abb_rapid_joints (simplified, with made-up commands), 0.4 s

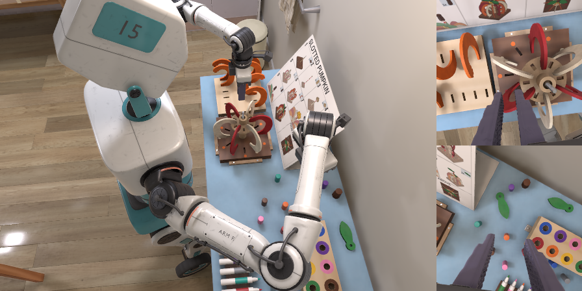R joints 120 59 -100 109 -76 95 -130, 443 -280 304, 14 0 -99, 0 -100 0, 47. L joints 94 35 -85 106 -84 96 -128, 423 124 212, -2 0 -100, -34 -94 1, 19. Torso joints 392. Base. Camera 83 -537 1138, 16 47 -87, 91 -41 -6
T_ROB_R: MoveAbsJ [120.0,58.8,-100.1,109.0,-76.4,94.6,-130.0], v10, fine, tool0;
T_ROB_R: g_MoveTo 46.5;
T_ROB_L: MoveAbsJ [94.3,34.8,-85.4,106.3,-83.7,95.8,-127.6], v10, fine, tool0;
T_ROB_L: g_MoveTo 19.0;
Set_torso [392.4];
Set_base [0.0,0.0,0.0];

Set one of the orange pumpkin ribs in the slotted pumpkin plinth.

T_ROB_R: MoveAbsJ [120.1,58.7,-100.1,108.9,-76.2,94.8,-130.0], v10, fine, tool0;
T_ROB_L: MoveAbsJ [94.1,34.5,-88.4,90.9,-86.8,94.1,-142.1], v300, fine, tool0;
Set_torso [390.7];
